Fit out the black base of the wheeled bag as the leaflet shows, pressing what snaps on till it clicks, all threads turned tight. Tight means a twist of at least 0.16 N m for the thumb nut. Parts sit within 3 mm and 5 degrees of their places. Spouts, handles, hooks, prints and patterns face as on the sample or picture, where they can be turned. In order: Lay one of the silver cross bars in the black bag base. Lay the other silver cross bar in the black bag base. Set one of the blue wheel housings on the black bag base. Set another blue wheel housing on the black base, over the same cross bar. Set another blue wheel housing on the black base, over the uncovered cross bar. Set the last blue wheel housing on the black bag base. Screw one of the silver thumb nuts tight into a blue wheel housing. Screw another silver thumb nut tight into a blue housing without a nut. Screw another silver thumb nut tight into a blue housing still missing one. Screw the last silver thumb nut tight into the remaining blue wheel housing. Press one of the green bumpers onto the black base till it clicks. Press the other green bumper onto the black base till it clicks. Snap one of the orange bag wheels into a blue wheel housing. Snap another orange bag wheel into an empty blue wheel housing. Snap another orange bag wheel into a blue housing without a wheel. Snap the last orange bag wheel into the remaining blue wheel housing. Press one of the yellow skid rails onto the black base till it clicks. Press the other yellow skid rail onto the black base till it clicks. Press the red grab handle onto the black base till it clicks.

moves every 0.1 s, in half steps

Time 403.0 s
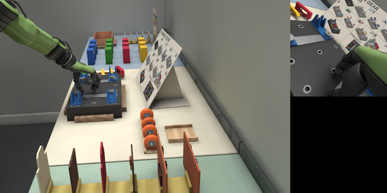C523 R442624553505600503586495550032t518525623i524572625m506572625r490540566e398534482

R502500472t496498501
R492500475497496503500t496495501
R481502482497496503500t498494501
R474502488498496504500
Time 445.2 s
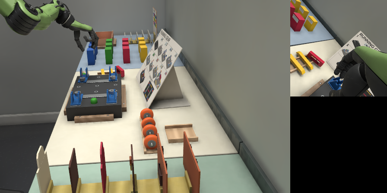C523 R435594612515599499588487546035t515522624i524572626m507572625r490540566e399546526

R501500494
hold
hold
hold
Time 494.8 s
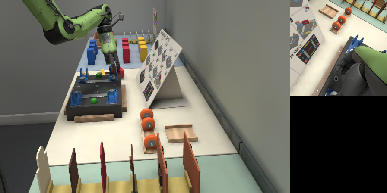C523 R469606585515594532513530405056t515512624i524582626m507583625r490540566e427558532

R485458408508488477500
R477454417508486480500
R477462440507488484500
R484474465504492490500
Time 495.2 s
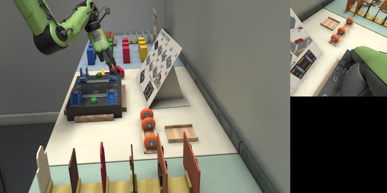C523 R465597569524589538525532409056t515512624i524582626m507583625r490540566e426560508

R491488486
hold
hold
hold
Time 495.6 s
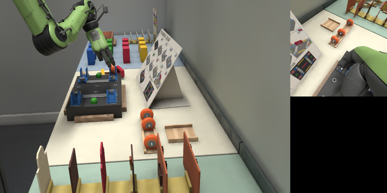C523 R465597568525589539526532409056t515512624i524582626m507583625r490540566e426560505

hold
B500500505
B500500519
R499500501500498500500 B500500537
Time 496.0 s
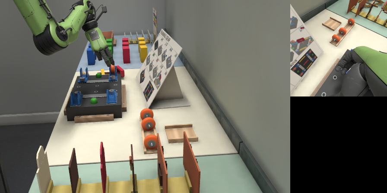C523 R463597572523589540529532410056t515512624i524582626m507583625r490540566e426560506

R499500504 B500500549
B500500549
B500500537
B500500518
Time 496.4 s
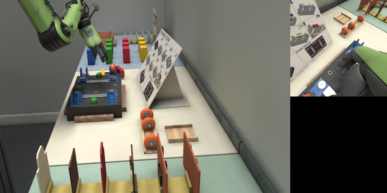C523 R454597587518589542541532414056t515512624i524582626m507583625r490540566e426560517

R502500496
hold
hold
hold
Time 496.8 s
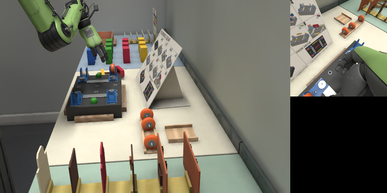C523 R454597587518589542541532415056t515512624i524582626m507583625r490540566e426560518

hold
hold
hold
R508508491499498498500
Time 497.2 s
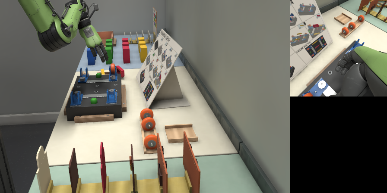C523 R454597587518589542541532415056t515512624i524582626m507583625r490540566e426560518

R520518480496494495500
R537530462494486492500
R550538447492482489500
R560542437488478487500
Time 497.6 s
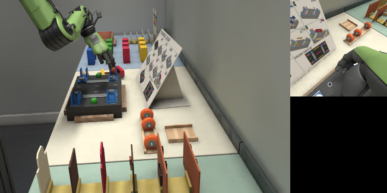C523 R463604578520590539552524418056t515512624i524582626m507583625r490540566e430557509

R563542430486474488500
R563540427486472488500
R562536426484470489500
R562530423483468490500
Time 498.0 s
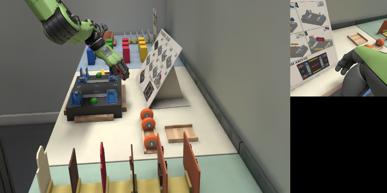C523 R477612562520592533570510429056t515512624i524582626m507583625r490540566e438548495

R561526419483464490500
R560522417481462492500
R559518415481460494500
R558514414478456497500
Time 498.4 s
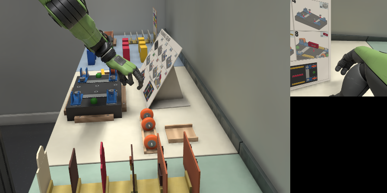C523 R489617543516596525588498452056t515512624i524582626m507583625r490540566e447534484

R553510415474452499500
R551504414472448503500
R547502412472446506500
R540504420473448510500
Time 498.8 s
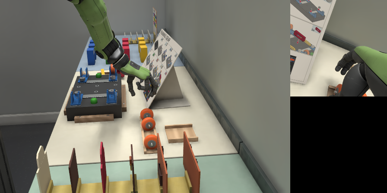C523 R500619524506599509599495490056t515512624i524582626m507583625r490540566e457516479

R529510433476454511500
R515518461485472506500
R502522486
R496516501
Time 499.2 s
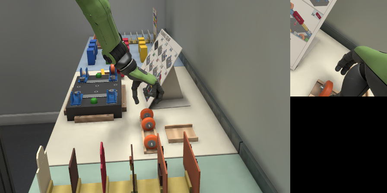C523 R503622517500600501600500508056t515512624i524582626m507583625r490540566e458513479

hold
hold
hold
R500508500
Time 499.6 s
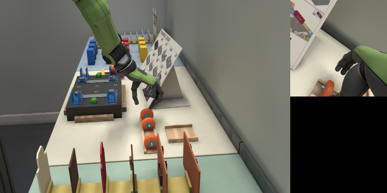C523 R502623517501600501600499507056t515512624i524582626m507583625r490540566e457514478

R500518500499502498500
R500530500
R501536502
R501534502
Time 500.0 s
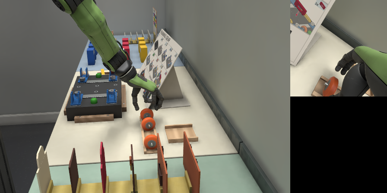C523 R502629517501600500600499506056t515512624i524582626m507583625r490540566e452522478

R501526502500500500500
R498520501
R498514501500500500500
R500508500
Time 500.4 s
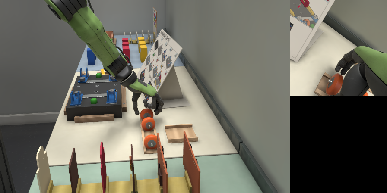C523 R502633517500600500600500506056t515512624i524582626m507583625r490540566e449528479

hold
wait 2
Rt500505500i499496499m500495500
hold
Rt500505500i500495500m500495500
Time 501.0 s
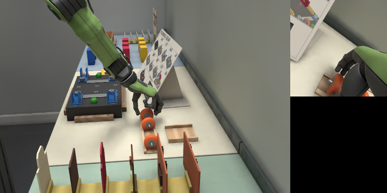C523 R502634517500600500600500506049t515515624i523579625m507579626r490540566e449528479

Rt500504500i500495500m500495500
Rt500504500i500495500m500495500
Rt500499500i500495500m500499500
Rt500501500i500499500m500499499
Rt500507499i500499500m500497499r500500499
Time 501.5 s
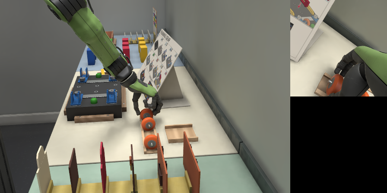C523 R502634517500600500600500506044t515515625i524574626m507575625r490540566e449528479

Rt501512498i499497499m500495498r500500497
Rm500495499
Rt501511499i499495499m500494499r500500497
Rt500510499r500500497
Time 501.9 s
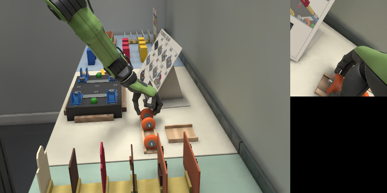C523 R502634517500600500600500506042t515518624i523574625m507575625r490540562e449528479

hold
Rr500500497
hold
R500492500r500501497
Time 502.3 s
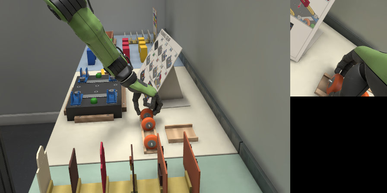C523 R502634517500600500600500506042t515518624i523574625m507575625r490541559e449528479

R502480499
R492468513503504498500
R479462538508514497500r500501499
R466460561512524496500
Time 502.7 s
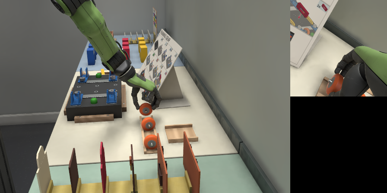C523 R501628521502600502600498502042t515518624i523574625m507575625r490542557e452523478

R455460574515530494500
R451458577518532494500
R450454573518534494500
R449448566518534494500
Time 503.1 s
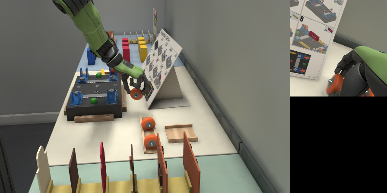C523 R491618537509599513597495478042t515518624i523574625m507575625r490542556e452525480

R449442561518534494500
R448436554518534494500
R448432547517534492500
R449426539517532492500
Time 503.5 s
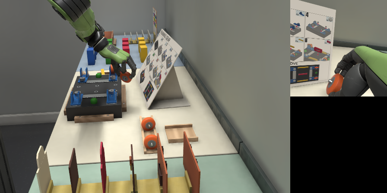C523 R482607548517596522590494456042t515518624i523574625m507575625r490542556e450529483

R449422531518532494500
R450422523518532494500
R454422515515532494500
R462434506514526495500
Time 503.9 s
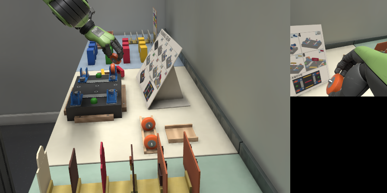C523 R470587555530591530574498433042t515518624i523574625m507575625r490542556e449534487

R474456502509516496500
R487476500506510498500
hold
hold
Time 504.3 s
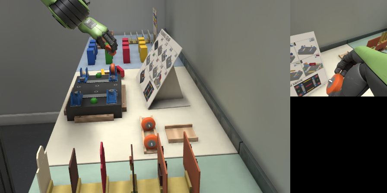C523 R467581555534589532568500427042t515518624i523574625m507575625r490542556e449535488

R500500500
hold
B500500505
B500500519
B500500538
